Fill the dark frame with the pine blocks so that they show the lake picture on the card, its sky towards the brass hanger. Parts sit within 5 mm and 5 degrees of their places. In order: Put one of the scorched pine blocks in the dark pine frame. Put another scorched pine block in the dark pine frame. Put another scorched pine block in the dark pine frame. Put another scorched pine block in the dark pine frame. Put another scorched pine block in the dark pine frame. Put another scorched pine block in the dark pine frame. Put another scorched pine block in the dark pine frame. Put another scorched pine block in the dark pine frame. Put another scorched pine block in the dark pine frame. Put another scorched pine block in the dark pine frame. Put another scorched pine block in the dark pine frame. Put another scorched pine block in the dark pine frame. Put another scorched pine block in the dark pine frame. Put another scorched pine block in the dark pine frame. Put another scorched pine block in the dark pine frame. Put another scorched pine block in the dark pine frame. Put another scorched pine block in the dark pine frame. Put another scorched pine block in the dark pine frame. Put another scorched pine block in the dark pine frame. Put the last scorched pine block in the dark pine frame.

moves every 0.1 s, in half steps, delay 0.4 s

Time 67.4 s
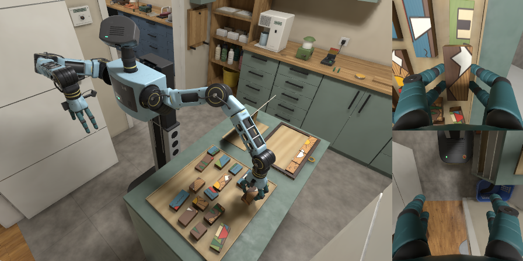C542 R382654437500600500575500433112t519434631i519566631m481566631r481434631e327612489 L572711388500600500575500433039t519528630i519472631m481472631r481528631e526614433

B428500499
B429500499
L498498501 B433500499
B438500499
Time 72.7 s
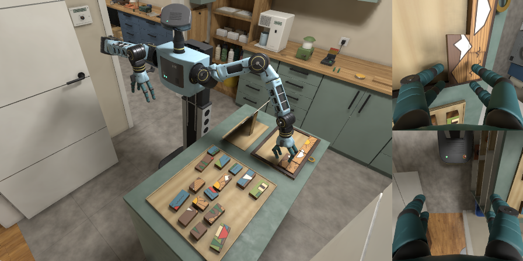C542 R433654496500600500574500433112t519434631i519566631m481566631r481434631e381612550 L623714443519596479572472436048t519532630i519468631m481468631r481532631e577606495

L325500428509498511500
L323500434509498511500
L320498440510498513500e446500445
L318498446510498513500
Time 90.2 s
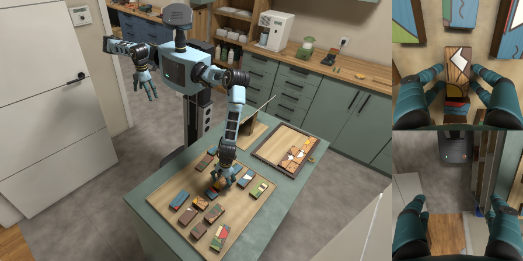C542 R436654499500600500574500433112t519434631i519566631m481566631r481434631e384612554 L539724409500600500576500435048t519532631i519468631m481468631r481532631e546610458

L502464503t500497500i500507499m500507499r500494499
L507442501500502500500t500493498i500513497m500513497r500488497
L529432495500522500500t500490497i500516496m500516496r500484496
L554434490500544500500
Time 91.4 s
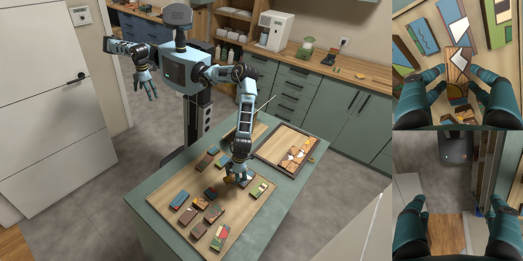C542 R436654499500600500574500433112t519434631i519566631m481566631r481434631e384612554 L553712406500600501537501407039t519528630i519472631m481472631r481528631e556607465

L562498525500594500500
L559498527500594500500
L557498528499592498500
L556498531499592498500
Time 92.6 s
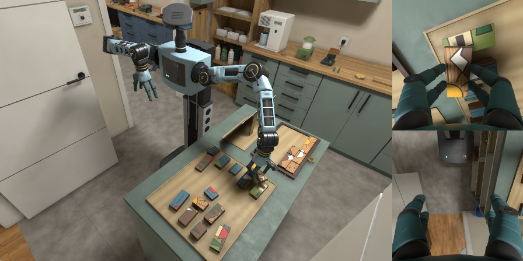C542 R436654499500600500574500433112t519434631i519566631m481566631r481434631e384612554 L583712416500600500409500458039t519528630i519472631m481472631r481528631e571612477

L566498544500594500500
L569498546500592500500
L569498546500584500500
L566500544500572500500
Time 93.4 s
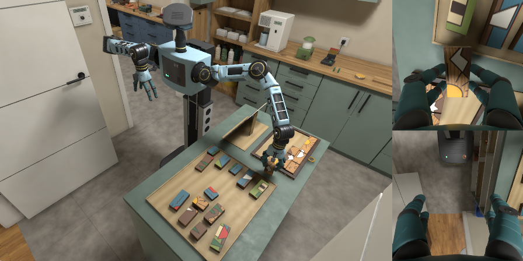C542 R436654499500600500574500433112t519434631i519566631m481566631r481434631e384612554 L602712428500600500415500553039t519528630i519472631m481472631r481528631e578614487

hold
hold
B499500500
B493500500
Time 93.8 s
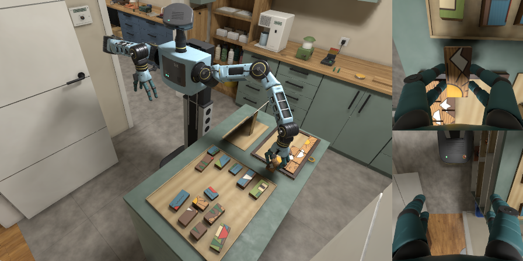C542 R436654499500600500574500433112t519434631i519566631m481566631r481434631e384612554 L607712430500600500425500566039t519528630i519472631m481472631r481528631e580615489

B483500500
B470500500
B457500501
B447500501
B439500501
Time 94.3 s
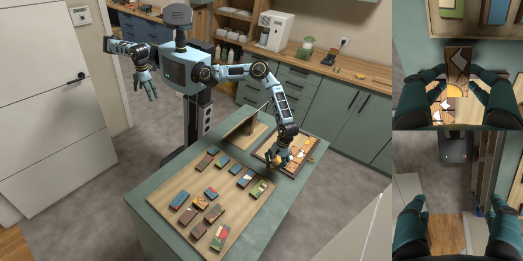C542 R436654499500600500574500433112t519434631i519566631m481566631r481434631e384612555 L607712431500600500425500566039t519528630i519472631m481472631r481528631e581615490

L499498503500502500500 B434500500
B431500501
B432500501
B435500501
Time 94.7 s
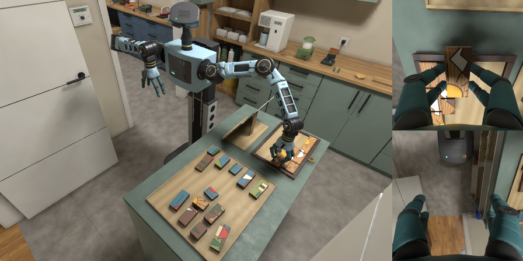C542 R447654511500600500574500433112t519434631i519566631m481566631r481434631e395612566 L618712443500600500425500566039t519528630i519472631m481472631r481528631e591615502

B441500500
L498498501 B449500501
B459500501
B470500500
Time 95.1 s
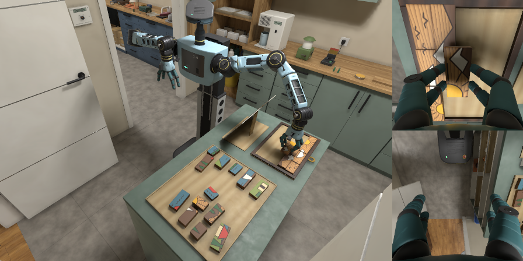C542 R466654532500600500574500433112t519434631i519566631m481566631r481434631e413612586 L637712464500600500425500566039t519528630i519472631m481472631r481528631e610615522

B483500500
hold
hold
hold
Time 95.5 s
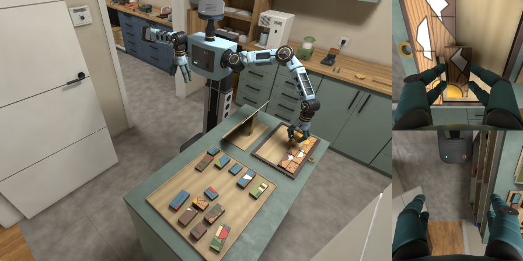C542 R481654548500600500575500433112t519434631i519566631m481566631r481434631e428612602 L652712481500600500425500566039t519528630i519472631m481472631r481528631e624615538

hold
hold
hold
L506512510
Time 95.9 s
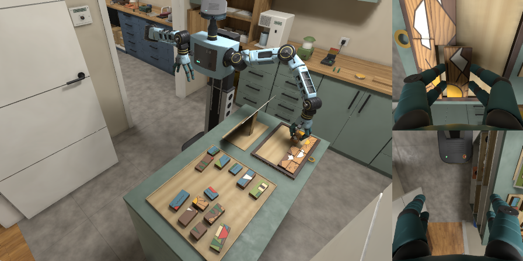C542 R483654551500600500575500433112t519434631i519566631m481566631r481434631e431612605 L655712483500600500425500566039t519528630i519472631m481472631r481528631e627615542

L510528513498500501500
L510546513
L508552510
L504548507
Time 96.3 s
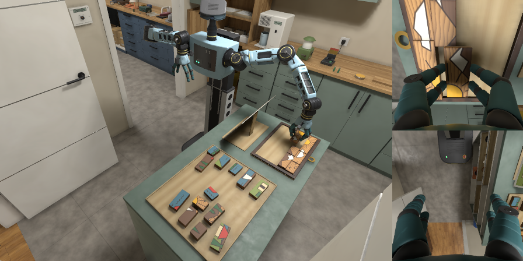C542 R483654551500600500575500433112t519434631i519566631m481566631r481434631e430612605 L655712483500600500425500566039t519528630i519472631m481472631r481528631e627615542

L499538503
L496526500
L494516497
L494508497
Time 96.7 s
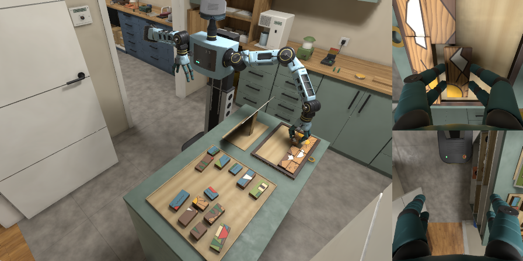C542 R483654550500600500575500433112t519434631i519566631m481566631r481434631e430612605 L656718484499600500425500566039t519528630i519472631m481472631r481528631e628618541

hold
hold
hold
L498496505491500489500t500494499i500511497m500511497r500489497
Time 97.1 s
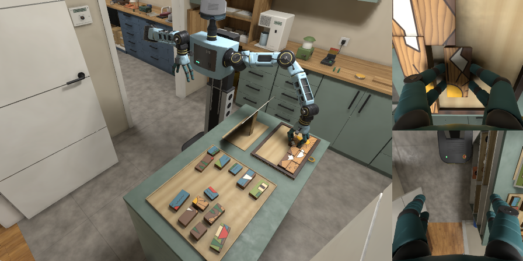C542 R483654551500600500575500433112t519434631i519566631m481566631r481434631e430612605 L656723484499600500425500566039t519528630i519472631m481472631r481528631e628621539

L498492505481500478500t500498499i500504499m500504499r500496499
L498488505474500469500t500501500i500499500m500499500r500501500
L497486504470500466500t500503500i500497500m500497500r500503500
L498486501471500468500t500503500i500497500m500497500r500503500
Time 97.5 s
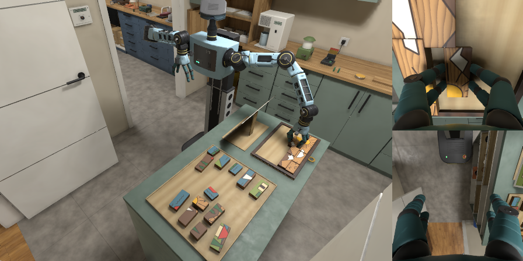C542 R483654551500600500575500433112t519434631i519566631m481566631r481434631e430612605 L655724484500600500425500566039t519528630i519472631m481472631r481528631e628622538

L503488496474500473500
L510492490481500483500i500498500m500498500
L516496484r500501500
L520498482
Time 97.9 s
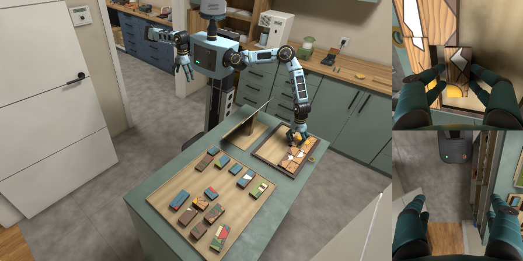C542 R483654551500600500575500433112t519434631i519566631m481566631r481434631e430612605 L656722484516598487426520565044t519530630i519470631m481470631r481530631e626614540

L521498484
L515498489
hold
L501494502
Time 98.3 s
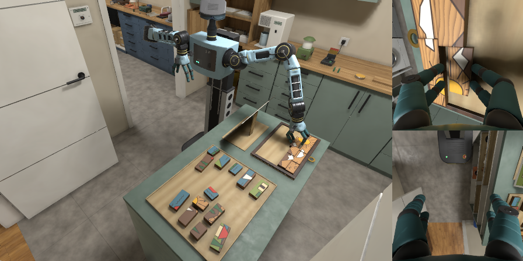C542 R483654550500600500575500433112t519434631i519566631m481566631r481434631e431612605 L658721482525594477429534562048t519532630i519468631m481468631r481532631e622609537

L497490506
L493478508
L491466509t500500501
L473460506500496500500
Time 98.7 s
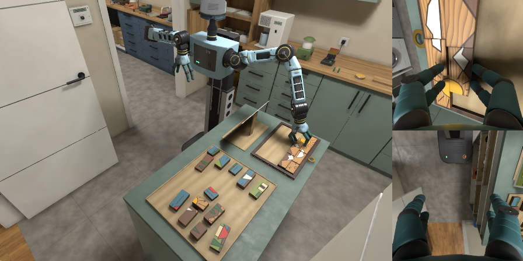C542 R483654551500600500575500433112t519434631i519566631m481566631r481434631e430612605 L660721480525594477429534562048t519532630i519468631m481468631r481532631e623611537

L451458498501490502500
L412468490503474505500
L376480482507458508500
L350492478507440512500
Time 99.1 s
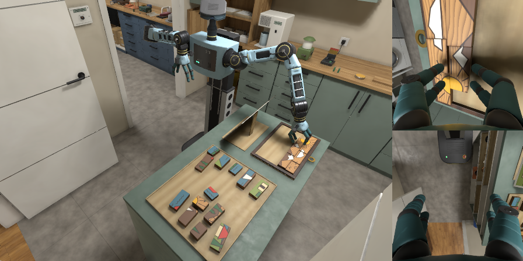C542 R483654551500600500575500433112t519434631i519566631m481566631r481434631e430612605 L659718480525594477429534562048t519532631i519468631m481468631r481532631e623609538

L337498474509428516500
L337500467507418517500
L343500461506414519500
L350498453503412521500
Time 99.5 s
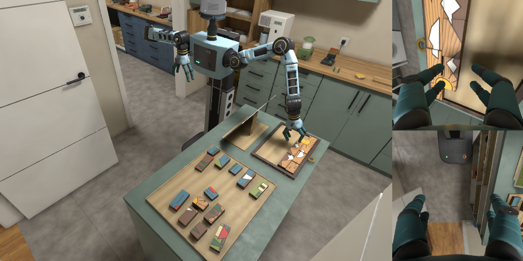C542 R483654551500600500575500433112t519434631i519566631m481566631r481434631e431612605 L646713478526595482420531551048t519532631i519468631m481468631r481532631e617602535

L357498445500412521500
L359496437498412522500
L362498428496412521500
L360498422493412520500
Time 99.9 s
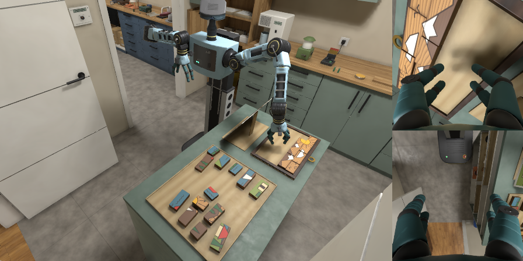C542 R483654551500600500575500433112t519434631i519566631m481566631r481434631e431612605 L621713473522597496404523514048t519532631i519468631m481468631r481532631e608600526

L362496417492414518500
L365496415489420518500e442546445
L373496415490430515500
L392498425490446510500
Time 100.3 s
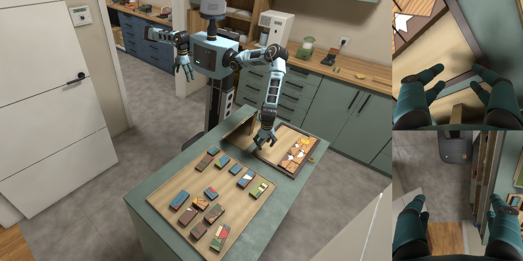C542 R483654551500600500575500433112t519434631i519566631m481566631r481434631e431612605 L599713463512599504406513468048t519532631i519468631m481468631r481532631e604607518

L415498442491460509500
L447498463
L474498482
L490496494497496502500
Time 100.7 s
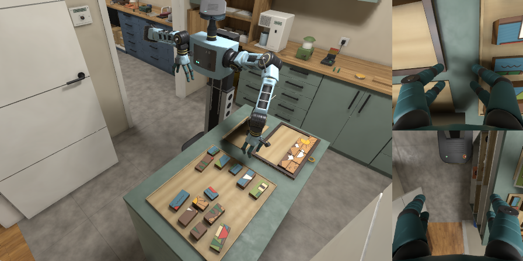C542 R483654550500600500575500433112t519434631i519566631m481566631r481434631e431612605 L578713449503600503427504431048t519532631i519468631m481468631r481532631e596614510

hold
hold
hold
hold
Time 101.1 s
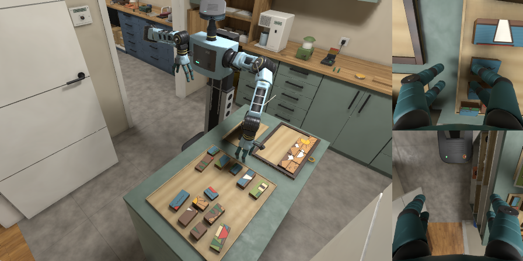C542 R483654550500600500575500433112t519434631i519566631m481566631r481434631e431612605 L569713443500600500437500422048t519532631i519468631m481468631r481532631e588617506

B504500500
B511500500
B520500500
B528500499
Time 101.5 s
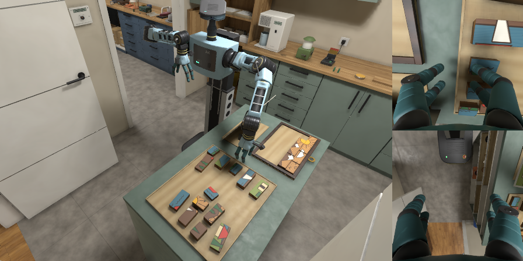C542 R483654551500600500575500433112t519434631i519566631m481566631r481434631e431612605 L569713443500600500438500422048t519532631i519468631m481468631r481532631e588617505

B535500499
B541500499
B547500499
B552500499
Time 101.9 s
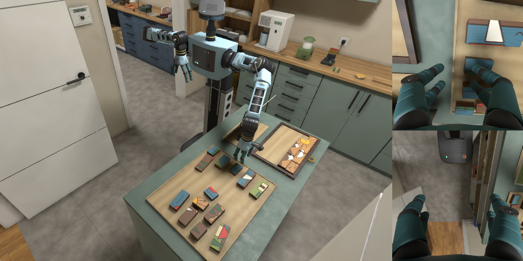C542 R480654547500600500575500433112t519434631i519566631m481566631r481434631e428612602 L566713439499600499437499422048t519532631i519468631m481468631r481532631e585617502

B556499499
B558499498
B559500498
L500498504 B558500498
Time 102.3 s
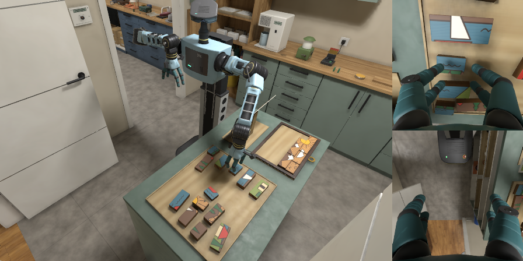C542 R467654534500600500574500433112t519434631i519566631m481566631r481434631e417612591 L553713426500600500437500422048t519532631i519468631m481468631r481532631e574617490

B557500499
B555500499
B551500499
B546500499
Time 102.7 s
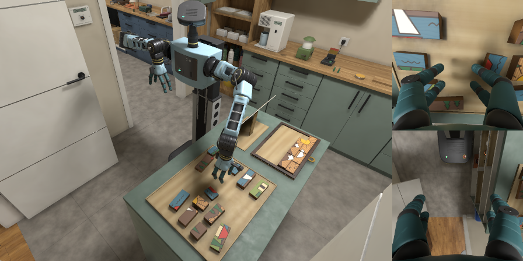C542 R451654516500600500574500433112t519434631i519566631m481566631r481434631e401612574 L536713408500600500437500423048t519532631i519468631m481468631r481532631e558617473

B540500499
B533500499
B525499499
B518500500
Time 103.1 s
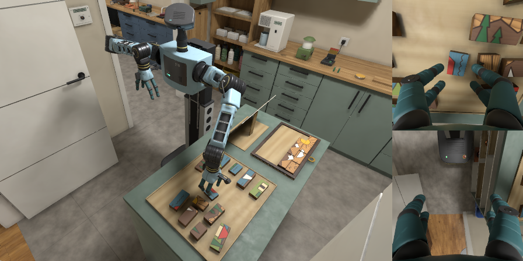C542 R436654500500600500574500433112t519434631i519566631m481566631r481434631e386612558 L521713391500600500437500423048t519532631i519468631m481468631r481532631e543617456

B510500500
hold
hold
hold
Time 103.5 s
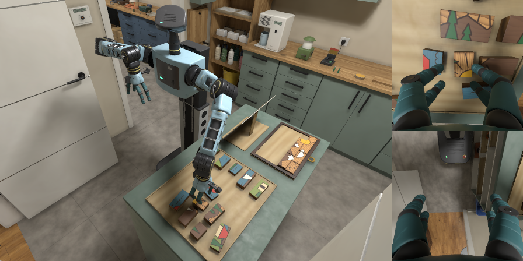C542 R427654491500600500574500432112t519434631i519566631m481566631r481434631e377612548 L512713382500600500436500423048t519532631i519468631m481468631r481532631e533617446

hold
hold
hold
hold
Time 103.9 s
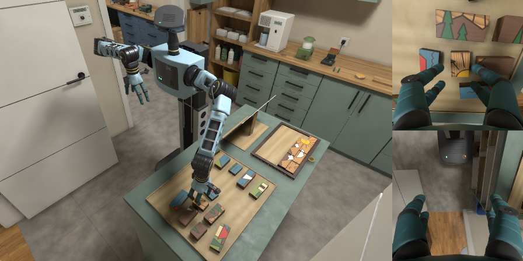C542 R427654490500600500574500432112t519434631i519566631m481566631r481434631e375612546 L511713381500600500436500423048t519532631i519468631m481468631r481532631e531617444

hold
hold
hold
hold
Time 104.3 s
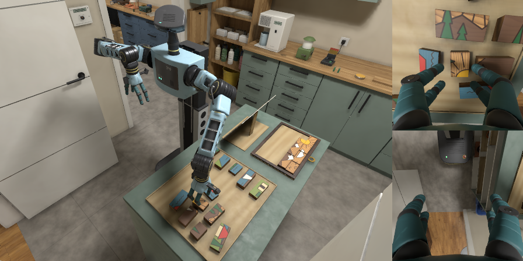C542 R426654490500600500574500432112t519434631i519566631m481566631r481434631e375612546 L511713381500600500436500423048t519532631i519468631m481468631r481532631e531617444

L503518498t500503500i500496500m500497500r500503500
L508538493
L510550494i500497500m500497500
L507548496
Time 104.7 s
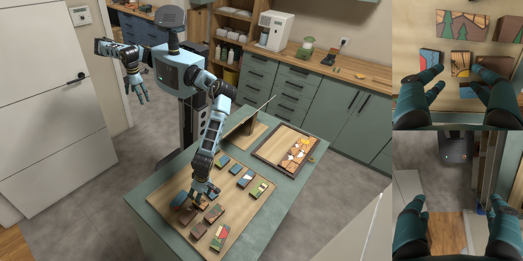C542 R426654490500600500574500432112t519434631i519566631m481566631r481434631e375612546 L511713381500600500436500423048t519532631i519468631m481468631r481532631e531617444

L503536501
L499524503
L495512496
L490504490
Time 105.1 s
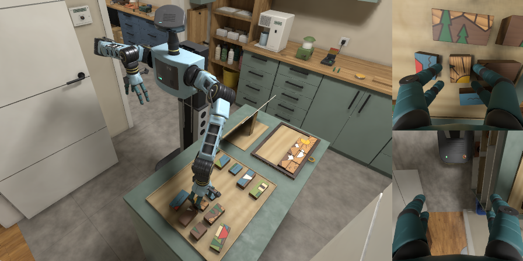C542 R426654490500600500574500432112t519434631i519566631m481566631r481434631e375612546 L512719380500600500436500423054t519535631i519465631m481465631r481535631e530621442

L490500490
L493496495
L499490503
L502480508
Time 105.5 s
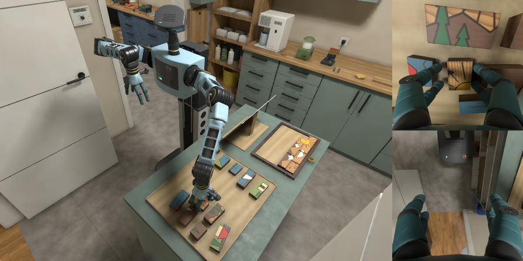C542 R426654490500600500574500432112t519434631i519566631m481566631r481434631e375612546 L512723379500600500436500423054t519535631i519465631m481465631r481535631e529624441

L505468509
L503460510
L504466507
L501478506
